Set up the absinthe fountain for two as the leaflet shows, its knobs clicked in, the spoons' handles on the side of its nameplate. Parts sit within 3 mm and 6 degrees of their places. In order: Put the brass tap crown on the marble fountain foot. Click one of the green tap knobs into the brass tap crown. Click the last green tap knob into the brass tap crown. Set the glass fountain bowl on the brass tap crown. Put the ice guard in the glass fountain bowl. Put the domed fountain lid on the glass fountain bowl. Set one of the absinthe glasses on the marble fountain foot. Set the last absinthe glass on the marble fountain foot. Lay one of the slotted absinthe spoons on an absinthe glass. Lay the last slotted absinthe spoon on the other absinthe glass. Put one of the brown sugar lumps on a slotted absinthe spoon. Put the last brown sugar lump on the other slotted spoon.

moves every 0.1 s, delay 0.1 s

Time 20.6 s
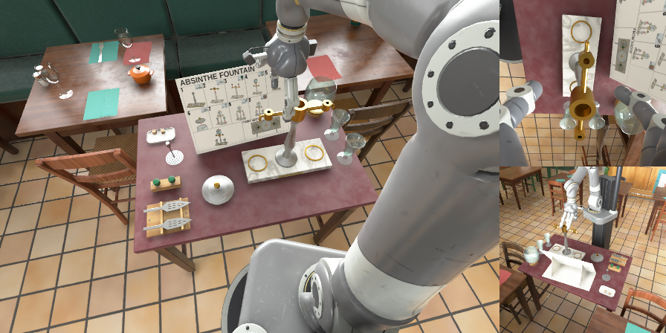C559 R517613375499600505476495597093t500435676i530625657m500551678r470625657e542519280

R453519489t500509500m500488500
R453521489500499501500t500509500m500488500
R454521490500498501500t500509500m500495500
R455522490t500511500m500495500
R455522490t500511500m500496500
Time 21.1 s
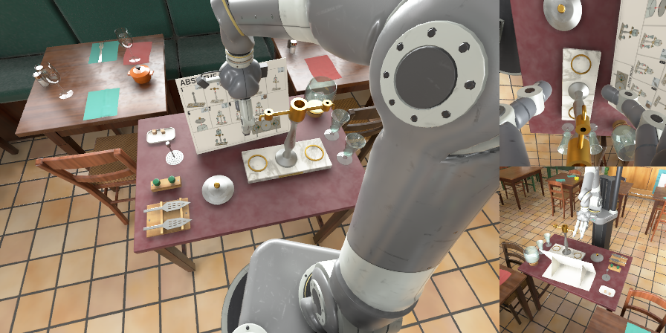C559 R493623369500600503474497596066t500446676i530625657m500535678r470625657e536521286

R455523489501498501500t500512500
R455524490t500512500
R455525490500499500500t500503499m500495499
R456526490500499500500t500509497i500497502m500484495r500497502
R457527490500498501500t500503499i500500499m500498499r500500499
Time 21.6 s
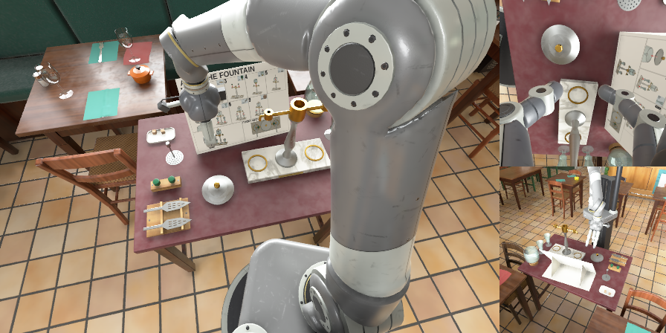C559 R465637363500600503471497596045t500462676i530625657m500530678r470625657e526526296

R458527490t500510498i500498501m500491497r500497503
R458527491500499501500t500502501i500502498m500509503r500502498
R457528491i500502499
R458529490501498501500
R460530490r500505496
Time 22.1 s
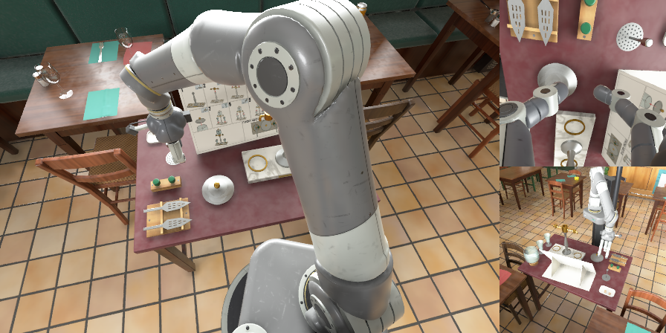C559 R441653357500600502469498595036t500468675i530624657m500527678r470622660e511536305

R460531491500499501500m500501500r500505496
R460532492500499501500
R464532493
R469530493501499501500
R477527496
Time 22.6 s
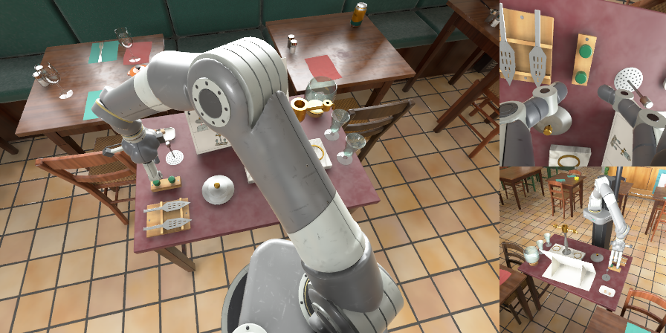C559 R419671351500600502467498594040t500467676i530625657m500530678r470624657e494550311

R488525498
R496521500
R499517501
R500512501
R501506500500499500500
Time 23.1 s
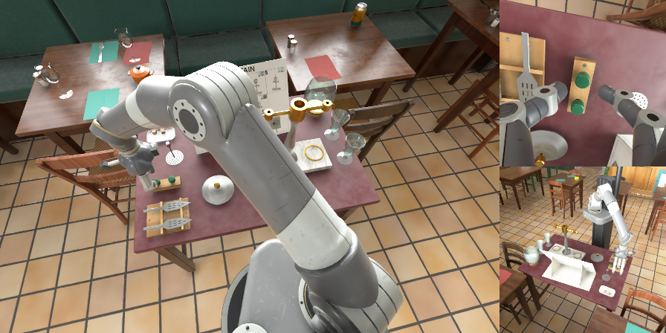C559 R412683350499600503466497594040t500467676i530625657m500530678r470625657e486560313

hold
hold
hold
R500508501500501500500t500501500m500497499
R501516501t500505499i500498502m500491498r500498502
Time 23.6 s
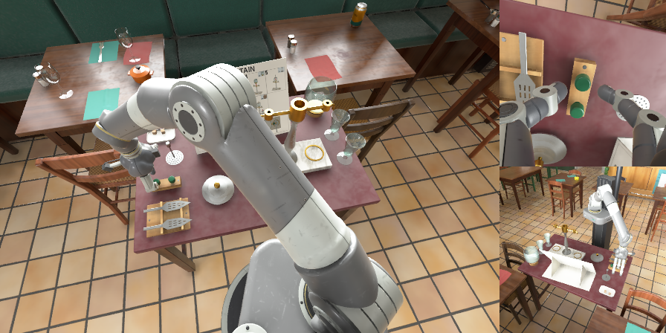C559 R412685350499600503465497594040t500467676i530625657m500530678r470625657e486560313

R501517501t500502500i500499500m500497499r500499500
R500513501t500506499i500497502m500492498r500498502
R500506500t500500501i500502498m500504501r500501499
Ri500503497r500504496
Ri500503497r500503497
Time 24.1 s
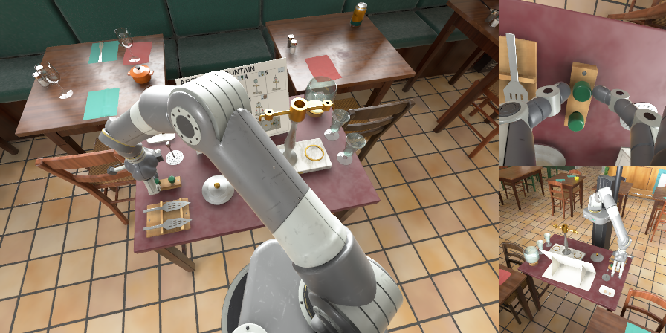C559 R412693351499600502466498594028t500472675i530619662m500523676r470622660e484564315

R500500500i500505496r500503497
Rt500505500m500496501r500503497
Rm500496500
Rt500506500m500495500
Rt500506500m500494500
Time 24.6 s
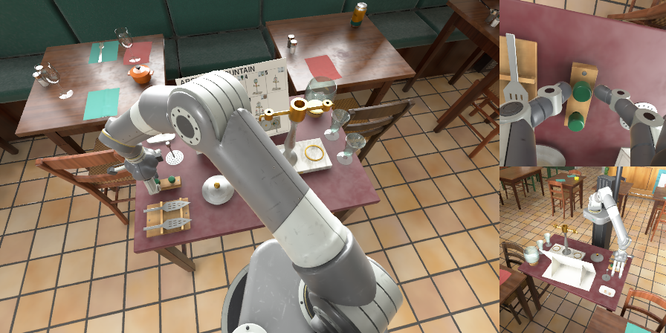C559 R412693351499600503466497594028t500474676i530623659m500525678r470621660e484564315

Rt500506500
Rt500506500m500495500
Rt500504499i500501499m500494498r500503497
Rt500511495i500498501m500481492r500500499
Rt500518491i500495504m500471486r500497503
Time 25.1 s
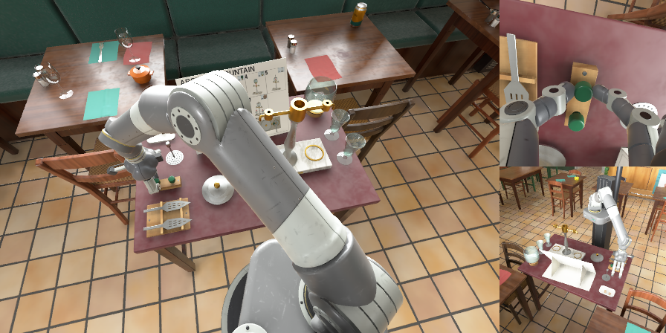C559 R412692351499600502466497594021t500478677i530623659m500522679r470621660e484564315

Rt500521491i500492506m500468485r500494505
R501498500i500494505r500494505
R500491500i500496503r500493505
R500482500i500498501r500494504
R501472500r500496503
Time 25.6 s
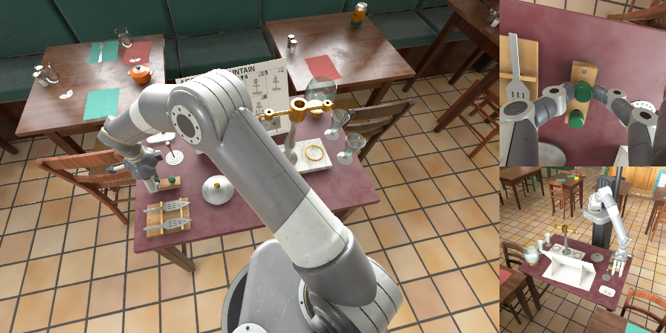C559 R412690351499600503466497594018t500479675i530610669m500520678r470611668e485563315

R503466499500499500500i500498501r500495503
R508459498500496500500i500495503
R515455498500493500500i500494503r500498501
R524455500500490500500i500495503r500497501
R533460502499487499500i500496502r500497502e533472495
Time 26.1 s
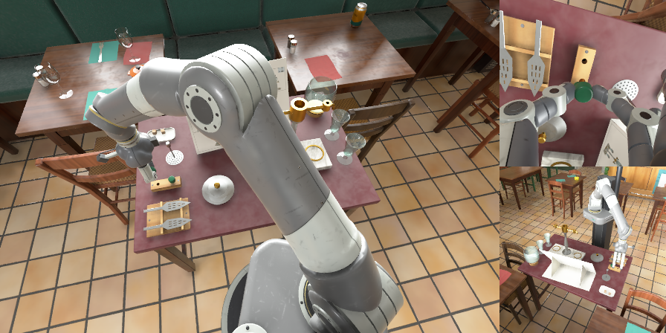C559 R417669350498600503459496591018t500479675i530603672m500520678r470605672e493551310

R538464505499487499500i500495502r500496502e535474495
R541467508499488499500i500497502r500496502e534476493
R542469508499489499500i500496502r500498501
R542471510500489499500i500497501r500498501
R543471511499490499500i500499500r500497501
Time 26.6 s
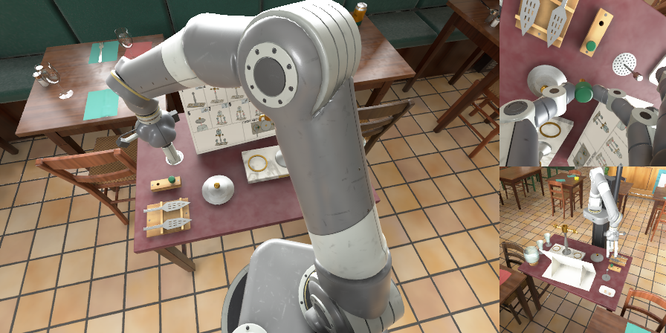C559 R438650354498600503439496579018t500479675i530598675m500520678r470600674e512536306

R543471512499491499500i500499500r500498501
R543472513499492499500i500498501r500498501
R543472513499493499500r500497501
R543473513500493499500r500498500
R543473513500493499500
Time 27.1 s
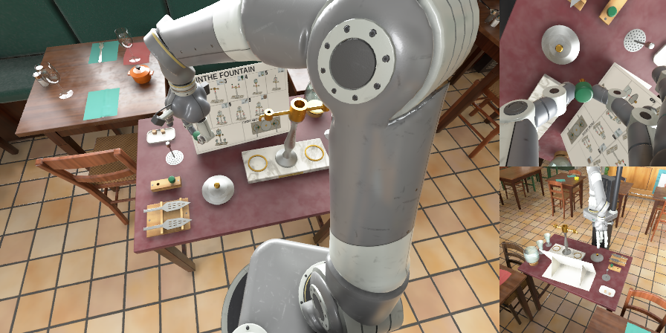C559 R462634361498600503426497568018t500479675i530595676m500520678r470596676e528526297

R544473513499493499500r500499500
R544474514499494499500
R544475514499495500500
R545475513500495500500
R546476513500495499500
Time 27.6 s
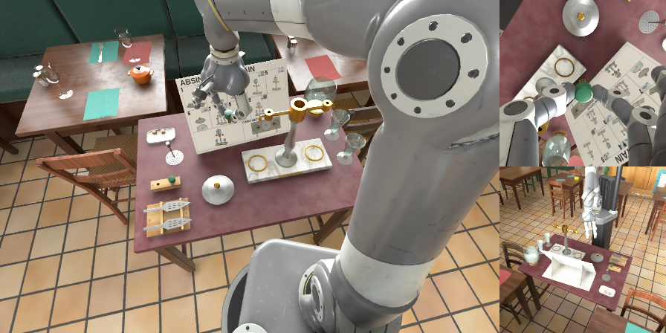C559 R486619369497600502419496558018t500479675i530595677m500520678r470595676e537521288

R545478512499495499500
R543482512499495499500
R539487510500496499500
R528496506500498499500
R517505503
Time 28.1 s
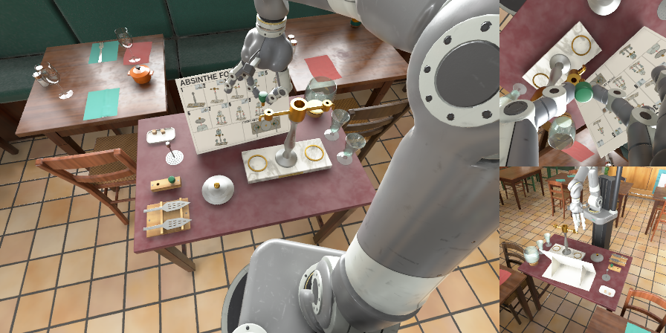C559 R509609375497600502414497551018t500479675i530595677m500520678r470595676e542519283

R508511502
R502513501
R500509500
R499503500500499500500
hold
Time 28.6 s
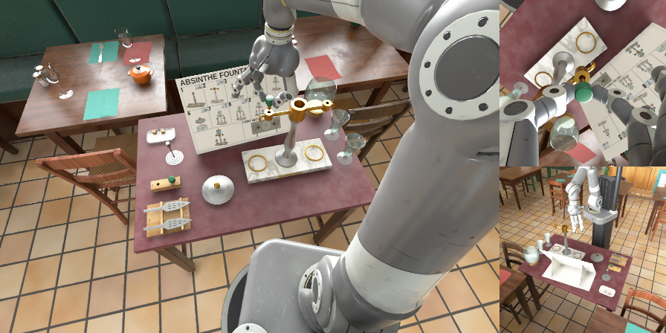C559 R513614376498600501414498550018t500479675i530595677m500520678r470595676e544520284

hold
hold
R501501500501500501500
R501503500
R501503499500501501500
R501504500500501501500
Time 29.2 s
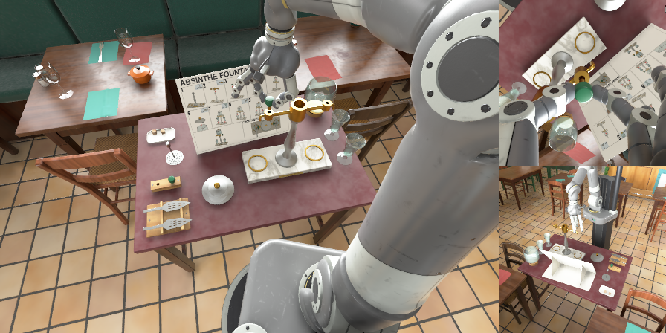C559 R513615376497600502413496550018t500479675i530595677m500520678r470595676e544520284

R501505500
R501505500
R500505500
R500505500
R500505500
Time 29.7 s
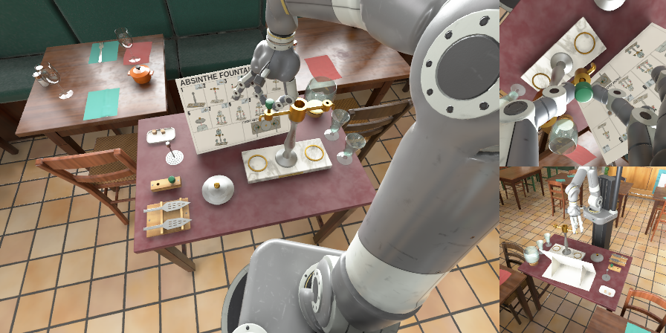C559 R513617376496600502414496550018t500479675i530595677m500520678r470595676e544520284

R500505500
R500505499
R500504499
R500504500
R500505500
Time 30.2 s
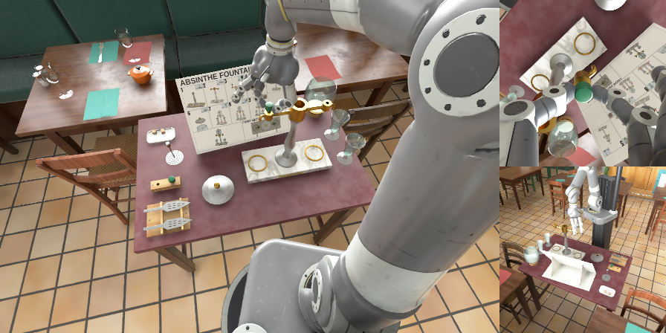C559 R513620376496600502414496550018t500479675i530595677m500520678r470595676e544520285

R500505500
R500505500
R500505500
R500506500
R501506500
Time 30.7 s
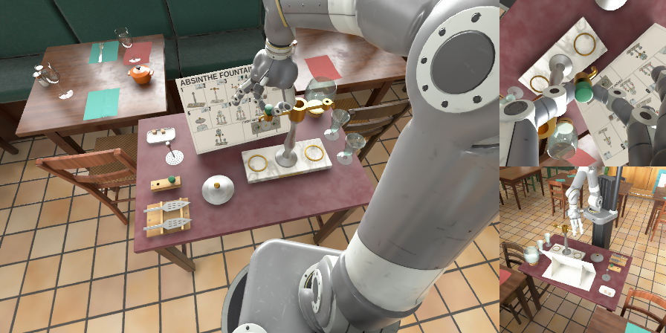C559 R513623376496600502414495550018t500480675i530595677m500520678r470595676e544520286

R501506500
R501506500
R501506500
hold
R501505500
R501503500
R501501500
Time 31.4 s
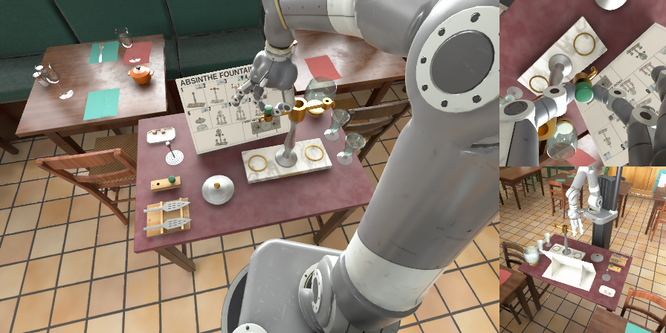C559 R512623376496600503414495550017t500480675i530595677m500521678r470595676e544520286

R501500500
R501499500
R501497500
R501496500
hold
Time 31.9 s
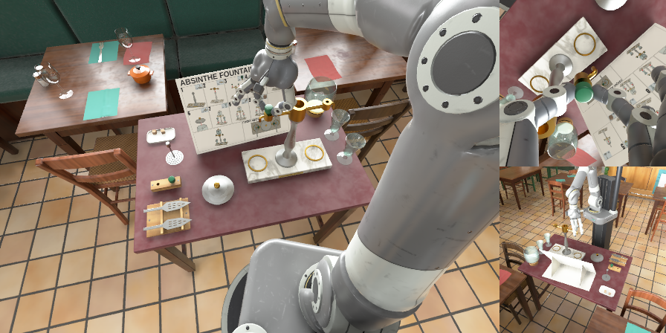C559 R513622376496600502414496550017t500480675i530595677m500520678r470595676e544520286

hold
hold
R500501500500499501500
R500503501
R500505500
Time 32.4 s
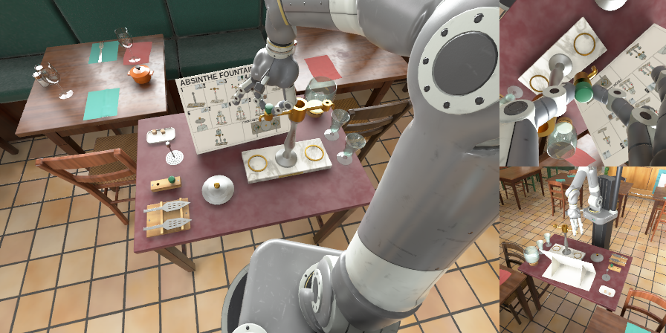C559 R513622376495600502413495550018t500479675i530595677m500520678r470595676e544520286

R500506500
R500506500
R501507500
R501509500
R501509500
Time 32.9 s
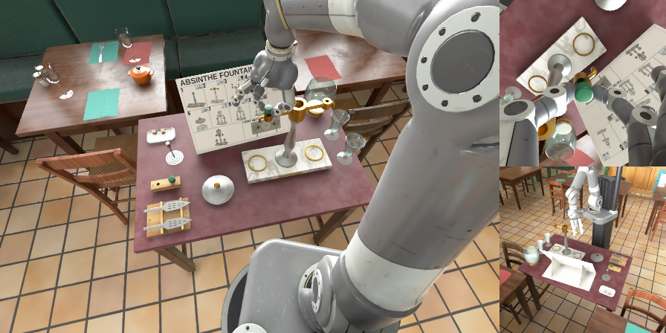C559 R512623376495600502413495549017t500480675i530595677m500521678r470595676e544520287

R501509500
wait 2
R501508500
R501506500
R501505500
R501503500
R501501500
R501499500
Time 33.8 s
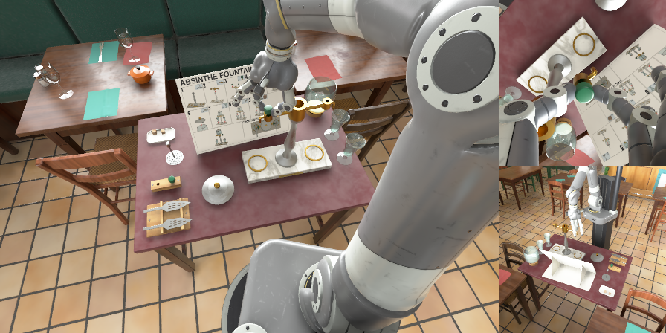C559 R512623376495600502413495549017t500480675i530595677m500521678r470595676e544520286

R501498500
R501497500
R500497500
hold
hold
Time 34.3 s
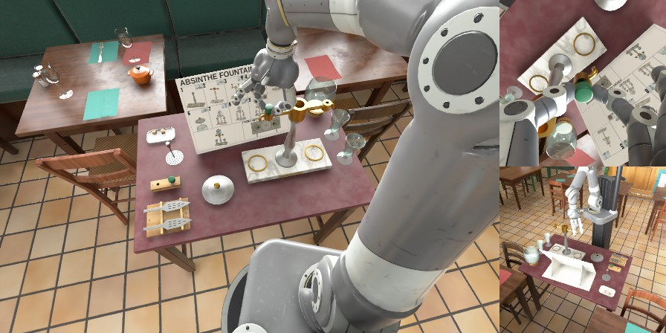C559 R513622376495600502413495550018t500479675i530595677m500520678r470595676e544520286

hold
Rt500511496m500484494
Rt500501500m500499500
Rt500498500m500501500
Rt500497500m500502500
Rt500497500m500503500
Rt500492500i500509496m500508500r500509496
Rt500490500i500517491r500519490
Rt500493500i500517490r500520488
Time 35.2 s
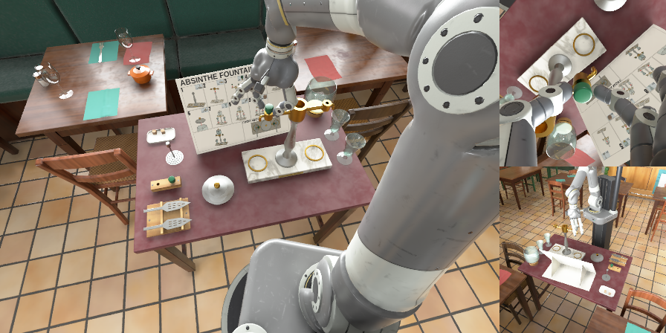C559 R512622376495600502413495550031t500473676i530599675m500527678r470599674e544520286

Ri500514491r500516489
Ri500512491r500512490
R501495500i500511491r500509493
R501486500i500506495r500506495
R501480499i500505496
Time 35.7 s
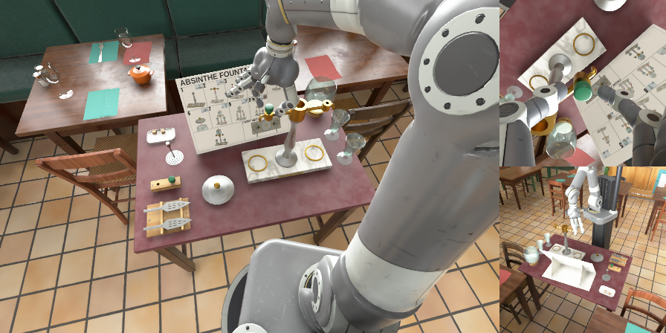C559 R513620376495600502413495550039t500467676i530619662m500530678r470623658e544520285

R500478499i500505496r500501499
R493482498
R482490495
R469499492500500499500
R458508490i500501499
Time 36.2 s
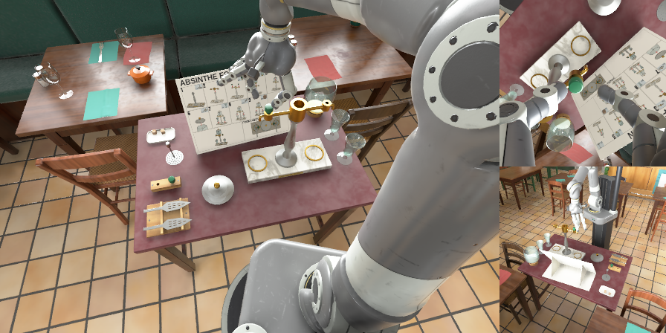C559 R509612375495600502413495550039t500467676i530624658m500530678r470624657e543519282

R453516489
R452520489
R454524489500500500500
R455526489
R457529489
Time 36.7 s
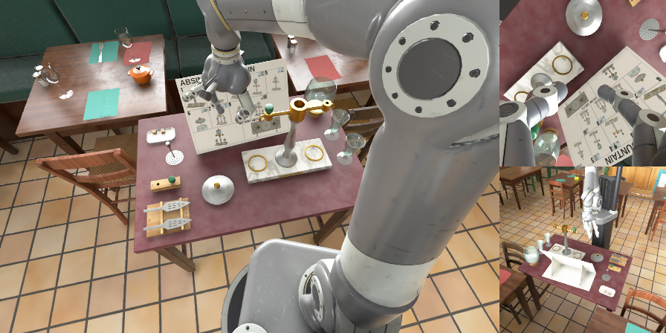C559 R482622368497600502413496550039t500467676i530625657m500530678r470624657e538521288

R458531489500500500500
R459533489
R460534491
R462534491
R463535491
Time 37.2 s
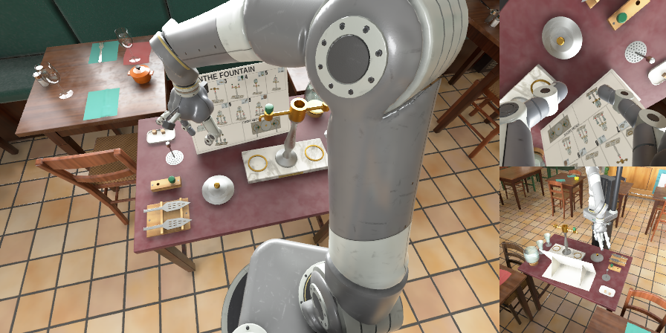C559 R459640362498600501413497550039t500467676i530625657m500530678r470624657e528528300

R463537491
R464538492
R466539492
R467540492500500500500
R468539493
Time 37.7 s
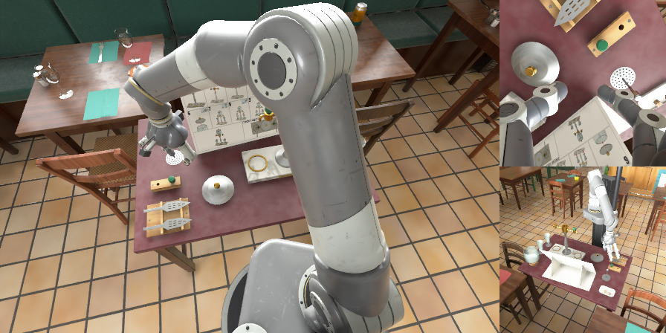C559 R440659357498600501413497550039t500467676i530625657m500530678r470624657e513539311

R470539494
R478536495
R487531498
R494524500
R498519500
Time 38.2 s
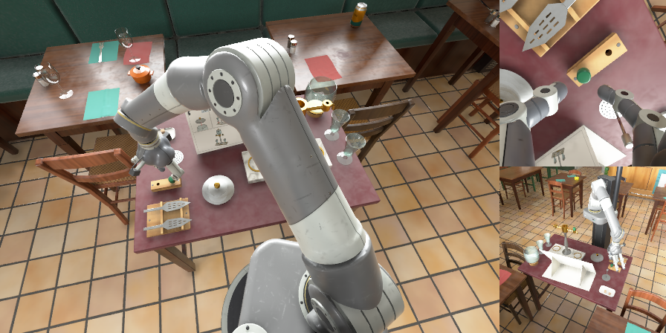C559 R426681353499600501413498550039t500467676i530625657m500530678r470624657e499552317

R500512500
R501505500
hold
hold
hold
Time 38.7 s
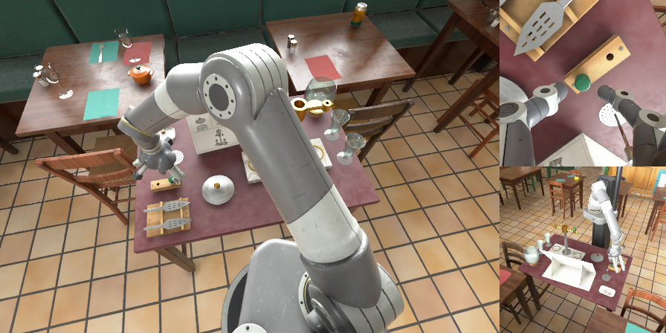C559 R426685353498600501413498550039t500467676i530625657m500530678r470624657e497555319

R500509501t500503499i500499501m500497499
R501517501t500506499i500496504m500492498r500496504
R501518501t500502499i500499500m500497499r500501500
R500514500t500505499i500498502m500494499r500497503
R499507500t500498500i500502498m500503501r500502498
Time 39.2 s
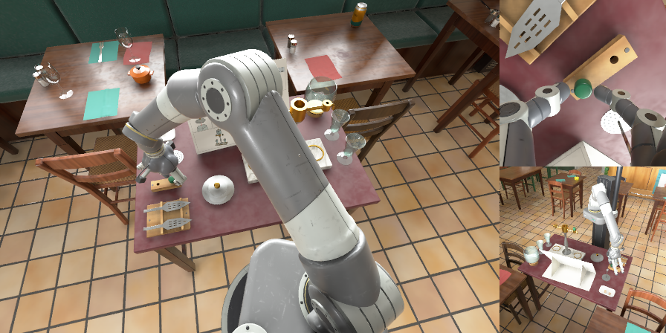C559 R426692354498600501414498550031t500471675i530622659m500525677r470624658e496558320

Rt500498501i500502498
hold
Ri500504496
Rt500504500i500504496m500497500
Rt500505500m500496500
Rt500505500
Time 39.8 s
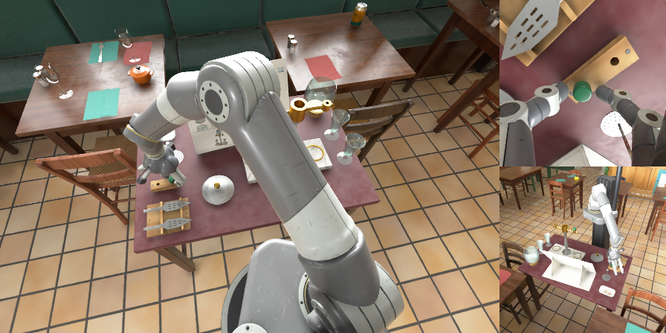C559 R426693354498600501413497550034t500470676i530621660m500527678r470622659e495559320

Rt500505500i500504496m500496500
Rt500505500m500496500
Rt500505500m500496500
Rt500505500m500496500
Rt500504498i500504496m500494498r500502498
Rt500511495i500501499m500482493r500499501
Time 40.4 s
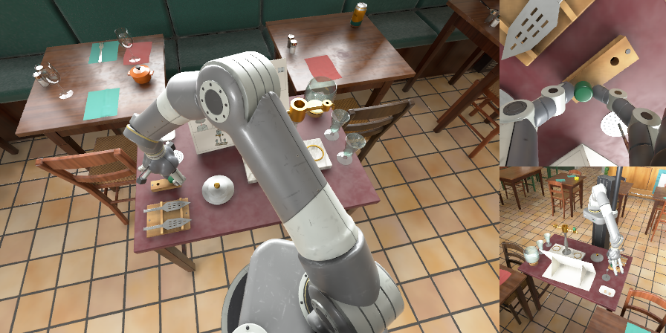C559 R426693354498600501413497550021t500478676i530620661m500522678r470622659e495559320

Rt500518492i500498502m500471487r500495504
R501498500t500519492i500495504m500470486r500492506
R501491500t500520492i500494505m500469486r500491507
R500482500i500493505m500470486r500492506e508491498
R502476500r500492505
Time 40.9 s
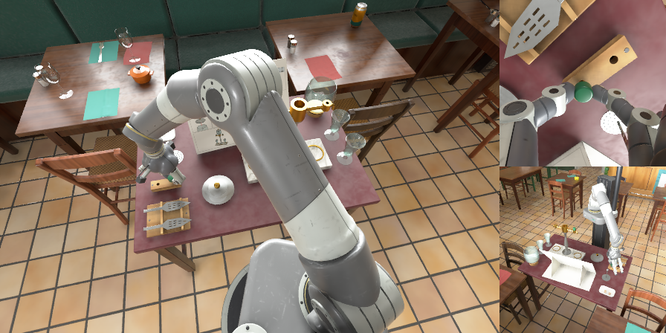C559 R426690354498600501413497550018t500479675i530614666m500520677r470614666e496558320

R506472501t500519492i500497502
R513467502r500495503
R520462504499499500500i500501499r500494504
R526458506r500493504
R529457506499500500500r500496502
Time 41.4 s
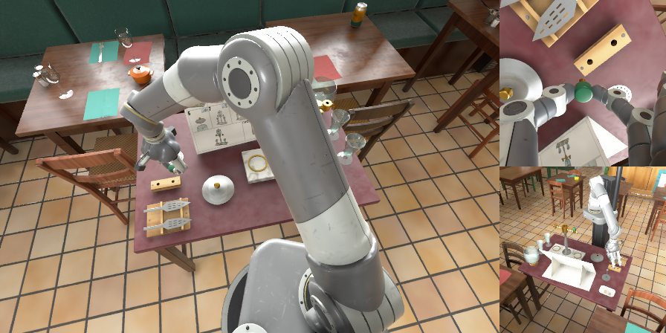C559 R431674355497600501413497549018t500479675i530606672m500520677r470605672e505548317

R531457506
R533457506499501500500r500499500
R534458507498501500500r500498501
R534460507
R535461508r500497501
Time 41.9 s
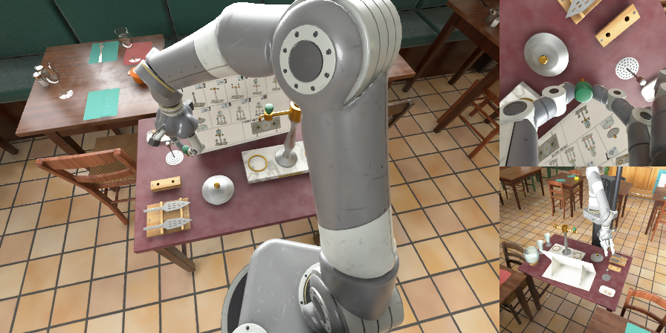C559 R448651359496600501413496550018t500479675i530603674m500520677r470599674e521534307

R536461508
R538462509
R539463509r500498501
R539465509
R540466510
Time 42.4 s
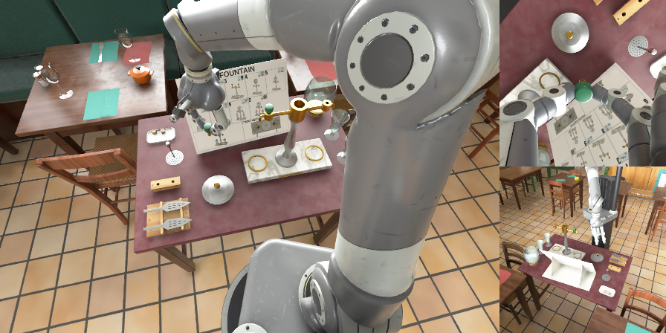C559 R468629363496600500413496550018t500479675i530603674m500520677r470596676e533524295

R542468511
R544470511
R545472511
R546474511
R548477512
